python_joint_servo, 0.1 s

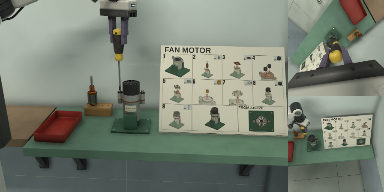R joints -12 107 76 84 74 106 136, 697 -288 301, 0 0 -100, 53 85 0, 33. Torso joints 625. Camera -285 -422 472, 94 5 -34, 6 -100 0
arm.servo_j([-0.210, 1.868, 1.322, 1.463, 1.290, 1.842, 2.371])
arm.gripper.move(0.033)
torso.move(0.625)

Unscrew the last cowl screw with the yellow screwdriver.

arm.servo_j([-0.219, 1.896, 1.363, 1.466, 1.257, 1.804, 2.300])
arm.gripper.move(0.024)
